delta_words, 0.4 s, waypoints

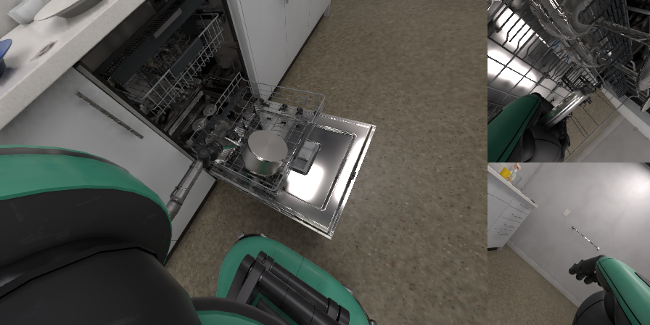R 475 149 186, 21 81 55, 25 -59 77, 96, tips 15 -12 123, 22 106 124, 3 106 126, -13 106 122, -28 104 102. L -207 554 481, 55 -20 81, 4 -96 -26, 0, tips 16 -65 102, 21 -42 64, 5 -40 64, -10 -38 59, -21 -38 55. Base. Head 35 40. Camera 993, -24 87 44, 96 27 0

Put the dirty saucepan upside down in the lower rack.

R right 0t500500500i500500501m500500500l500500500 L down 45 near 2 tipnear 1t502488490i499500500m500500501r500500499l498500499 B500500500 E500500
